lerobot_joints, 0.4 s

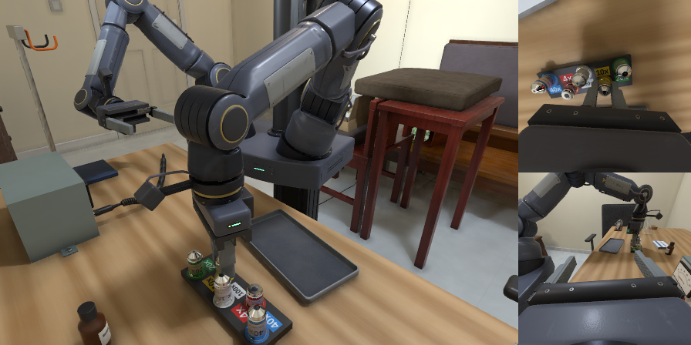R joints 12 37 4 105 65 76 36, 445 -45 150, -4 100 -7, 100 4 7, 110. L joints 14 48 14 62 148 -72 158, 601 305 38, 0 0 -100, -47 -88 0, 22. Torso joints 363. Camera 861 565 370, -72 -53 -45, -59 81 -1
{"right_j1.pos": 11.6, "right_j2.pos": 36.9, "right_j3.pos": 3.6, "right_j4.pos": 104.9, "right_j5.pos": 65.0, "right_j6.pos": 76.3, "right_j7.pos": 35.9, "right_grip.pos": 100, "left_j1.pos": 13.9, "left_j2.pos": 47.5, "left_j3.pos": 14.1, "left_j4.pos": 62.3, "left_j5.pos": 148.0, "left_j6.pos": -71.9, "left_j7.pos": 157.9, "left_grip.pos": 20, "t1.pos": 362.6}

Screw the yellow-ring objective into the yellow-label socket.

{"right_j1.pos": 11.5, "right_j2.pos": 36.9, "right_j3.pos": 3.6, "right_j4.pos": 104.9, "right_j5.pos": 65.0, "right_j6.pos": 76.3, "right_j7.pos": 35.9, "right_grip.pos": 100, "left_j1.pos": 15.2, "left_j2.pos": 47.9, "left_j3.pos": 16.6, "left_j4.pos": 62.0, "left_j5.pos": 146.2, "left_j6.pos": -72.7, "left_j7.pos": 146.0, "left_grip.pos": 17, "t1.pos": 362.6}
